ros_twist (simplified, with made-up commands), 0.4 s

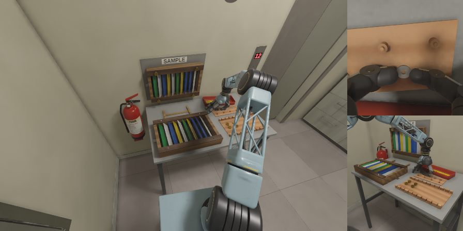R 829 -357 4, 0 0 -100, 3 100 0, 14, tips 0 -22 158, 30 114 166, 0 16 160, -30 114 166. Base. Camera 21 191 796, 71 -10 -70, -15 -99 0

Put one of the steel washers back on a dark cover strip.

twist: {linear: {x: 0.000, y: 0.000, z: 0.056}, angular: {x: 0.00, y: 0.00, z: 0.00}}
gripper: {position: 0.000}
thumb: {thumb_x: 0.000, thumb_y: 0.000, thumb_z: 0.000}
index: {index_x: 0.000, index_y: -0.025, index_z: 0.014}
middle: {middle_x: 0.000, middle_y: 0.000, middle_z: 0.000}
ring: {ring_x: 0.000, ring_y: -0.013, ring_z: 0.008}
cmd_vel: {linear: {x: 0.000, y: 0.000}, angular: {z: 0.000}}
